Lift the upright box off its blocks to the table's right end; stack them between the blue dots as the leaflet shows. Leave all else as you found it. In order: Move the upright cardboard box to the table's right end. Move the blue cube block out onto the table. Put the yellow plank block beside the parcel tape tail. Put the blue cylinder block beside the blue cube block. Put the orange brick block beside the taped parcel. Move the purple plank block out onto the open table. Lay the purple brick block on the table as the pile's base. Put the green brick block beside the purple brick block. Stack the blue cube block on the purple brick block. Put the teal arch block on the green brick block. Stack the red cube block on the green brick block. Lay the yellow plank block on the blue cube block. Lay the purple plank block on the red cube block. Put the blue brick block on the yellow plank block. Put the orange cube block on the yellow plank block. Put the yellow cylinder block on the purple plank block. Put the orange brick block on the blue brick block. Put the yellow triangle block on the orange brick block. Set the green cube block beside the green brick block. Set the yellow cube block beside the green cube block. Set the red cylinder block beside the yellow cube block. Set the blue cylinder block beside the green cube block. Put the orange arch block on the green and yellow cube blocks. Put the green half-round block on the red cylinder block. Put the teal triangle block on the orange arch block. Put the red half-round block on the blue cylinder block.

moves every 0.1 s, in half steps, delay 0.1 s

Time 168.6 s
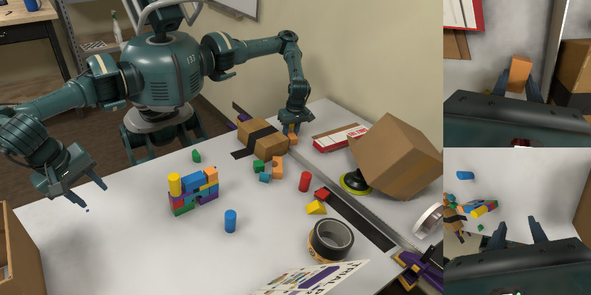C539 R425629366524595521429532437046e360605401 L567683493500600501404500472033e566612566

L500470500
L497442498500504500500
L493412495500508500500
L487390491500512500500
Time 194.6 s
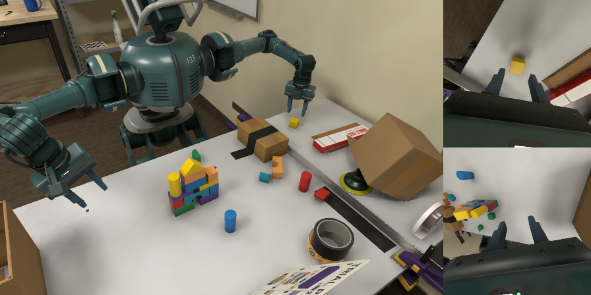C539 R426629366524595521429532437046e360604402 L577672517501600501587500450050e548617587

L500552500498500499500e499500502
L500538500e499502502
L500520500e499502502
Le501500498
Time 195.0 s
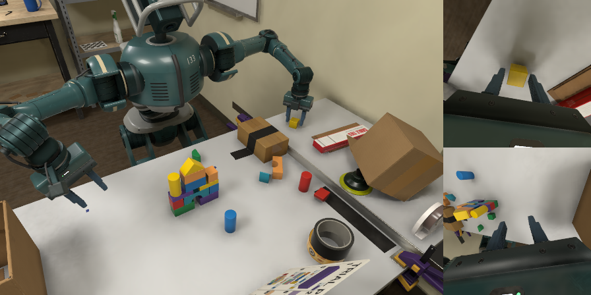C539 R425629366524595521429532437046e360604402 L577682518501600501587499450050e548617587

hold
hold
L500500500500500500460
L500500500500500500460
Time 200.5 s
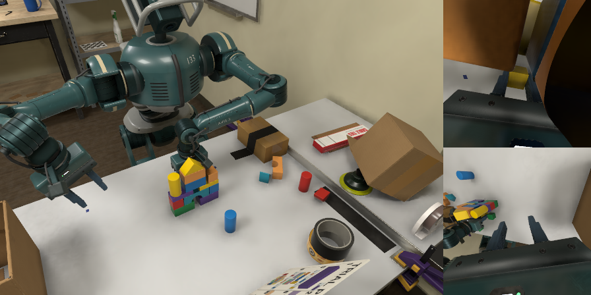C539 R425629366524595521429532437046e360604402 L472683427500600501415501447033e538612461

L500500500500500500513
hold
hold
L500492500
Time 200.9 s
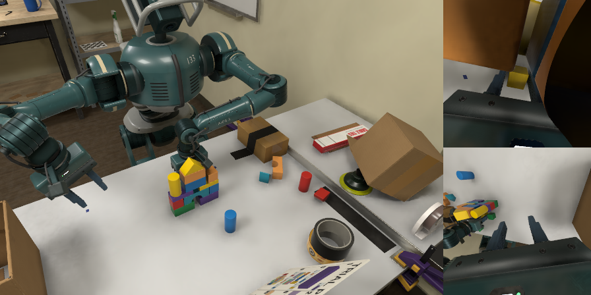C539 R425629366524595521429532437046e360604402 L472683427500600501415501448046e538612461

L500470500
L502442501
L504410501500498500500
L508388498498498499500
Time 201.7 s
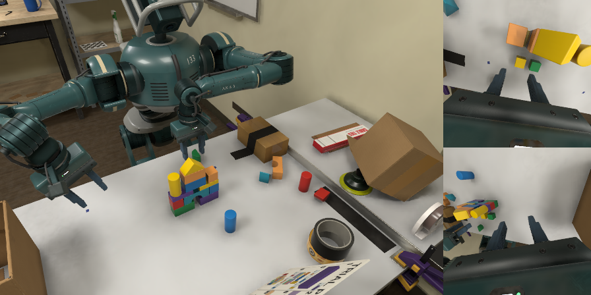C539 R425629366524595521429532437046e360604402 L478645427502600499417501444046e542592466

L599424501495490494500
L621456501493490493500
L634482500493490493500
L635496501493490493500e566506577
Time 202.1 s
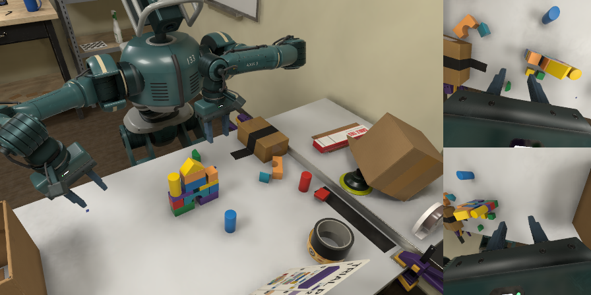C539 R426629366524595521429532437046e360604402 L502634427507600495421502438046e555588479

L636502500495490494500
L636500500492490494500
L638500501492488494500
L635504501493488493500
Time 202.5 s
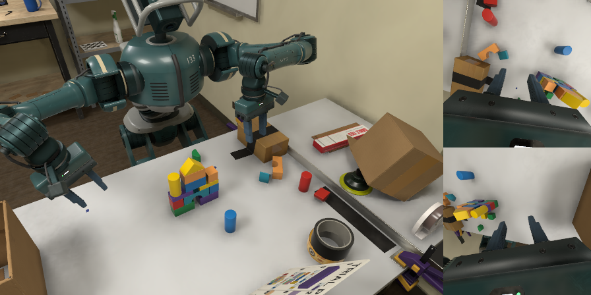C539 R425629366524595521429532437046e360604402 L527634427511599490425501433046e564591491

L634514500493488493500e528516558
L625536499493490493500e524522553
L602568500493490493500e521534544
L576598499495490494500e517546531
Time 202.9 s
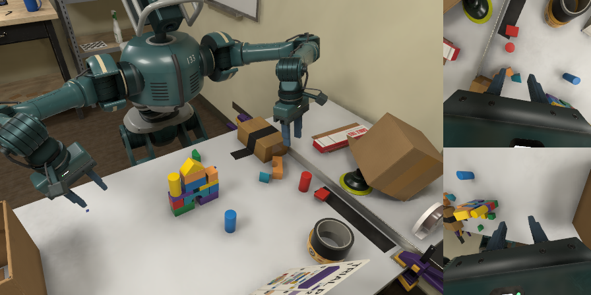C539 R425629366524595521429532437046e360604402 L554639427516598487431501428046e571595504

L549614495493492495500e512548518
L529608493
L516586494497498498500
L510556492
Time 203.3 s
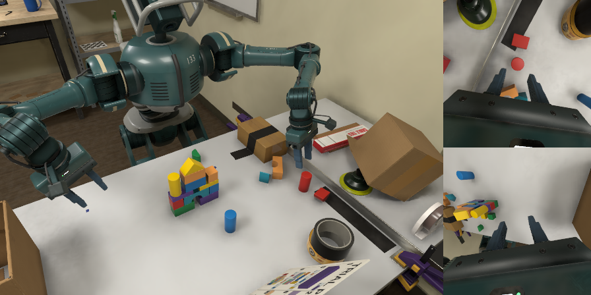C539 R426629366524595521429532437046e360604402 L564661427519597484434501425046e573604508

L505526496
hold
hold
L498500499
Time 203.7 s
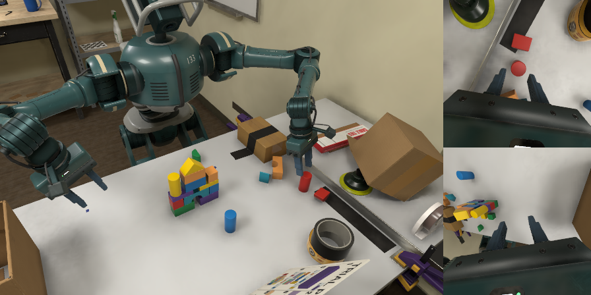C539 R425629366524595521429532437046e360604402 L565666426520597484435501424046e574607508

hold
hold
hold
L498500499
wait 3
L506524495500500500504
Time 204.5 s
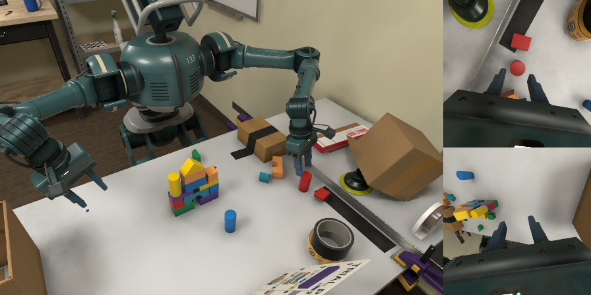C539 R425629366524595521429532437046e360604402 L565666426520597484435501424046e573607508

L512548489
L515562489500498500500
L512558489
L510546492e497514491
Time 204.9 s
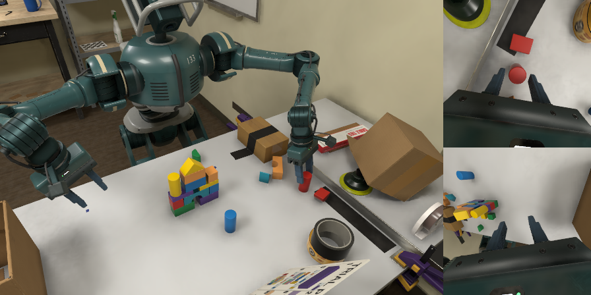C539 R426629366524595521429532437046e360604402 L567674424520597484435501424050e573611506

L509534494
L505518496
hold
hold
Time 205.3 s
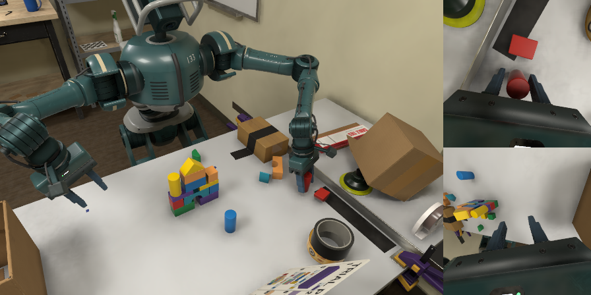C539 R426629366524595521429532437046e360604402 L568682423520597484435501424050e573614505

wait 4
L501500503
hold
L500500500
hold
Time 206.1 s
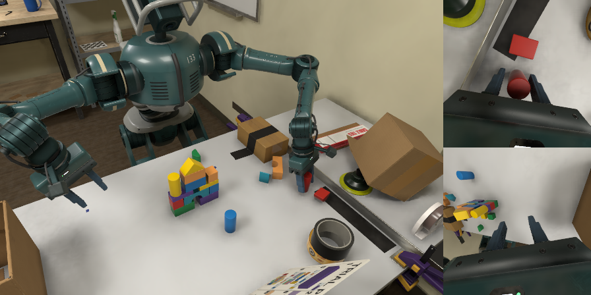C539 R426629366524595521429532437046e360604402 L568682423520597484435501424050e573614505

L500500500500500500460
L500500500500500500460
L500500500500500500460
L500500500500500500463
hold
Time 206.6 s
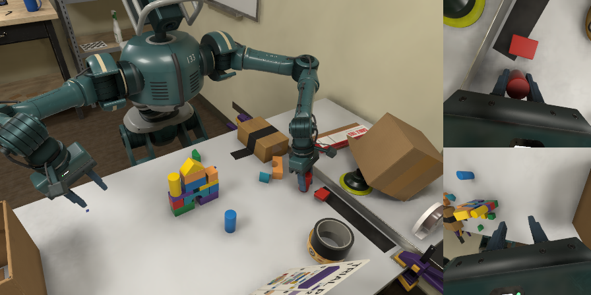C539 R426629366524595521429532437046e360604402 L568682423520597484435501424033e573614505

hold
L500496500
L498480499
L495456497499504502500
L482426497499520502500
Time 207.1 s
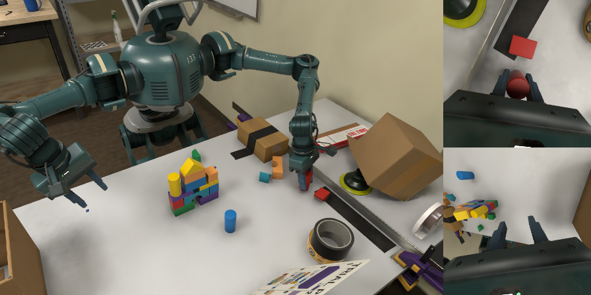C539 R426629366524595521429532437046e360604402 L568678423520597483435500424033e573612505

L463410504499538502500
L424426508500556500500e502468511
L387458512502566501500e498474499
L365482516503568499500
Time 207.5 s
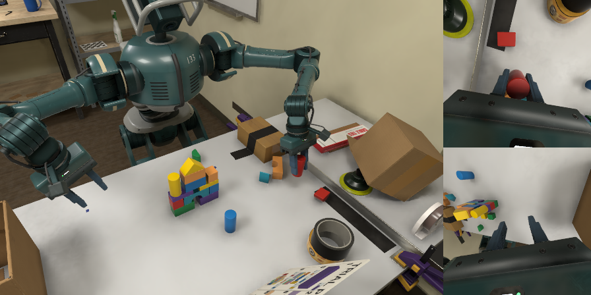C539 R426629366524595521429532437046e360604402 L557664424513597478415500447033e574607508

L361494518502566501500
L360500520502564501500
L360502520502562501500
L361500518500560500500e478496444
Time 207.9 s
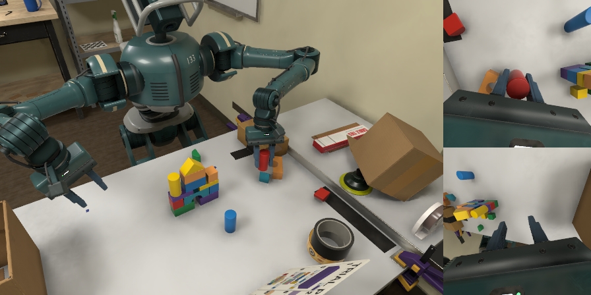C539 R426629366524595521429532437046e360604402 L525662428501597475400500497033e571606501

L361500518499562502500e471494436
L363502519499564502500e466498433
L365510519500568500500e461502427
L387528516500568500500
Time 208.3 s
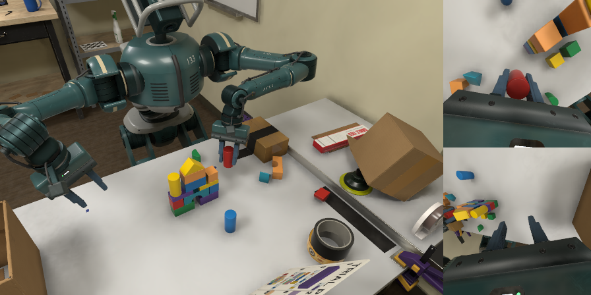C539 R426629366524595521429532437046e360605402 L496663432490597477409500542033e564605486

L413548513499564502500
L453560509499542502500
L482554502499518502500
L497534501
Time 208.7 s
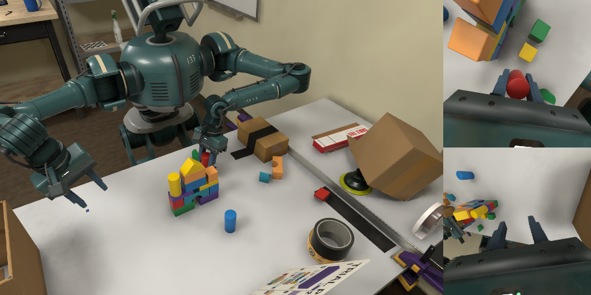C539 R425630366524595521429532437046e360604402 L484672434483597481427500568033e560610480

hold
hold
hold
L499518497
L498534496497500501500
